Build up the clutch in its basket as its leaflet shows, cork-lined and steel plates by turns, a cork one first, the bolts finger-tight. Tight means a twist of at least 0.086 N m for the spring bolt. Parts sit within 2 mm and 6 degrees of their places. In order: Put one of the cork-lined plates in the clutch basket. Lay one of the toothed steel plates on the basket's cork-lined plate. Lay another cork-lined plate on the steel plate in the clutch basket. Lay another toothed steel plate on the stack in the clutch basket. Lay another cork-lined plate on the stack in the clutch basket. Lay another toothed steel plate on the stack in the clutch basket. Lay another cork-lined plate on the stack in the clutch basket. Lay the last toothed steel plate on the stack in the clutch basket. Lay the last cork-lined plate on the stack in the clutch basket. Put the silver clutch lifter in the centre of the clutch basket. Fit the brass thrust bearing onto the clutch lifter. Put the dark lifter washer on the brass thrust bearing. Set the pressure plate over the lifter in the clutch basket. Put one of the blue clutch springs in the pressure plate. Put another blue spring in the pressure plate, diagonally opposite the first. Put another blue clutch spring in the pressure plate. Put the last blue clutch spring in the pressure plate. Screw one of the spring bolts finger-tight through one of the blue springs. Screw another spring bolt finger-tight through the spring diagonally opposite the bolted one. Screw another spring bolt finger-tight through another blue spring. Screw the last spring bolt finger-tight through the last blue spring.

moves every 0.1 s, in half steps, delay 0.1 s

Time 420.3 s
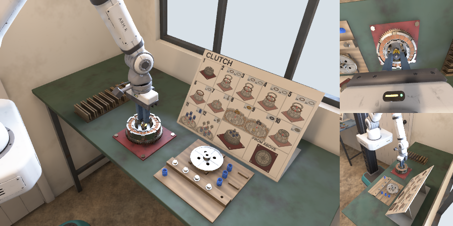C538 R479647426501600500427500568020e442506402

R500500500
hold
R500506500
R500512500
R500518500
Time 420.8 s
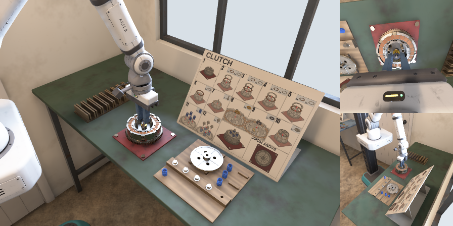C538 R479648426501600500427500568020e442506402

R500522500
R500518500
R500514500500500500510
R500506500500500500506
hold
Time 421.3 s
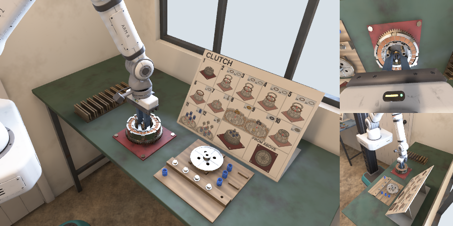C538 R479652426501600500427500568020e444510404

hold
hold
hold
hold
hold
hold
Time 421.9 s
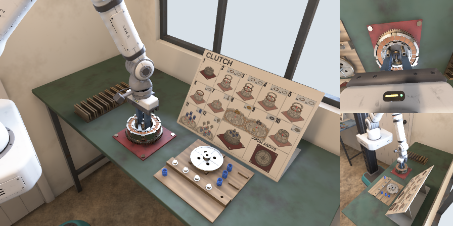C538 R479652426501600500427500568026e444510404

hold
R500486500
R501468498500500500509
R504448495
R513440490
R538456480
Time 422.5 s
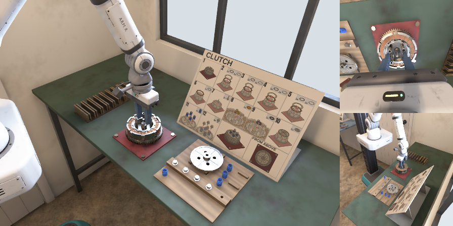C538 R480647426501600500427500568035e442506402

R562480464
R586498451
R598504443
R603508441
R604510439
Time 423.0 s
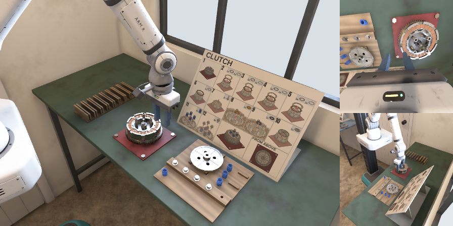C538 R499641415500600500427500568035e447506393

R607516438
R607522436
R604540439500500500500
R594556446
R568554460
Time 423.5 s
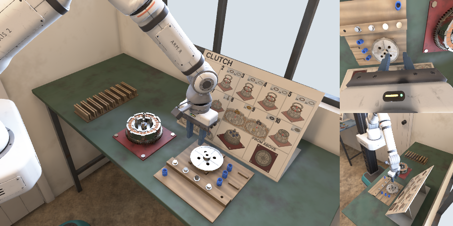C538 R523646400500600500427500568035e461519384

R541540477
R515518491
hold
hold
hold
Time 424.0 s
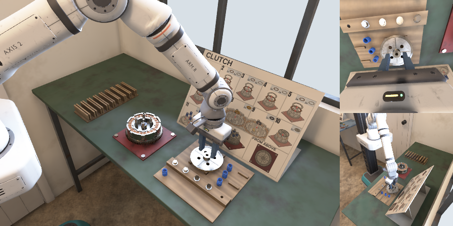C538 R533655395500600500427500568035e469530381

R500500500
R500502500
R500508500
R502514501
R501522503
R501522503498500499500
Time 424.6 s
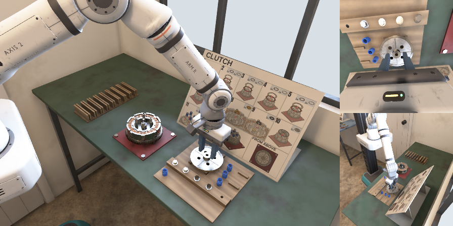C538 R533656395500600500427500568035e469531382

R500518500
R500510500
hold
hold
R500498500500500500464
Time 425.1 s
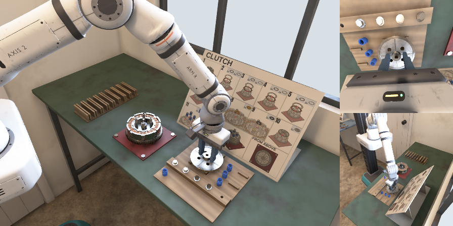C538 R533660395500600499427501568035e470533382

hold
hold
R500500500
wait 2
R500486500
R497470501
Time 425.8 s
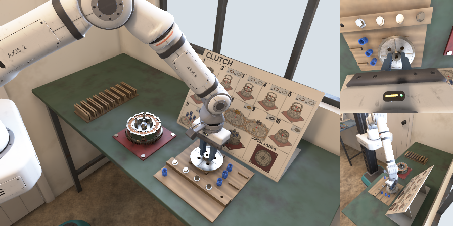C538 R533660395500600499427501568025e470533382

R483452508
R466444518
R443442534
R423446544
R410448550
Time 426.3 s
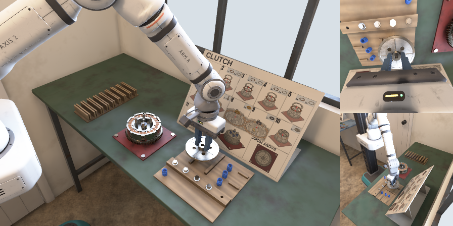C538 R527649398501600500427501568025e464523384

R407448551
R406452552
R406460554
R402472557
R400486556
